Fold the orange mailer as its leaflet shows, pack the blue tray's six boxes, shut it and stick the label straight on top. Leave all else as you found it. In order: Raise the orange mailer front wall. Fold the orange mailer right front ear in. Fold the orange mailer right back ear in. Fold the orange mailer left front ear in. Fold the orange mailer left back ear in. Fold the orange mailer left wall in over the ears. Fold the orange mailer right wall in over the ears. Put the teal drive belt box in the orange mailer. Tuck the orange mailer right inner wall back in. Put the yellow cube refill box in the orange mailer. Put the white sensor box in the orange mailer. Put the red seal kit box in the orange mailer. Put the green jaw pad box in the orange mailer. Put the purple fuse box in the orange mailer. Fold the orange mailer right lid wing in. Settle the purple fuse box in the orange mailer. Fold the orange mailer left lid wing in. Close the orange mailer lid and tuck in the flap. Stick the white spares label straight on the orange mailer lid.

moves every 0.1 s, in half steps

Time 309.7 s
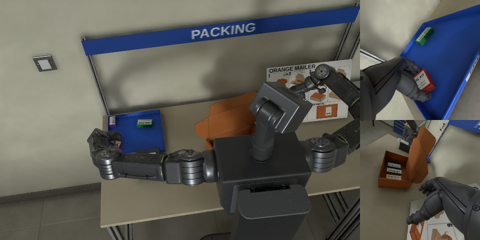C549 R618780510495598479403500525070t512498605i518580605m503581606r490581603l477580590e669739447 L406824494500600500474500404052t513492605i518429605m504427605r490427602l478429593e427745414

Lt500500499i500502500r500502500
Lt500499500m500501500r500502500l499499499
Lt500492500i500505500m500503500l499498499
Lt500497500i500503500r500502500l499497499
Li500501500m500501500r500506500l499502499
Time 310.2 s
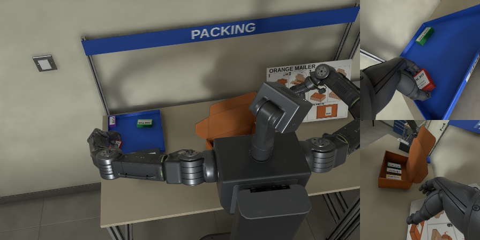C549 R618780510495598479403500525070t512498605i518580605m503581606r490581603l477580590e669739447 L406824494500600500474500404048t512490605i518430605m504429605r490429602l477430593e427745414

Lt501493499i500505500m500501500
Lt501486498i500507499m500502499r500502500
Lt500485498i500508499m500503499
Lt500484498i499510499m500505500r500502499l500502499
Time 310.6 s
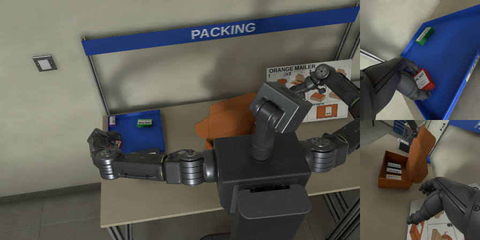C549 R618780510495598479403500525070t512498605i518580605m503581606r490581603l477580590e669739447 L406824494500600500474500404046t513489604i518431605m504430605r490431603l477432592e427745414

Ll500503500
Ll500502500
Li500510499
hold
L501496497
L501486497
